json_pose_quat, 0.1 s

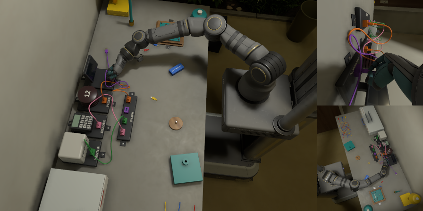R 699 10 48, 76 17 -63, -1 97 25, 0, tips 12 35 88, 16 45 92, 6 38 52. Base. Camera 437 622 1047, 2 -44 -90, -99 -12 4
{"arm": {"position": [0.699, 0.010, 0.048], "rotation": [0.414, 0.049, 0.901, 0.117], "gripper": 0.000, "thumb": [0.012, 0.035, 0.088], "index": [0.016, 0.045, 0.092], "middle": [0.006, 0.038, 0.052]}, "base": [0.000, 0.000, 0.000]}

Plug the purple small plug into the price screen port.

{"arm": {"position": [0.700, 0.008, 0.037], "rotation": [0.415, 0.047, 0.902, 0.112], "thumb": [0.017, 0.050, 0.079], "index": [0.020, 0.027, 0.079]}}
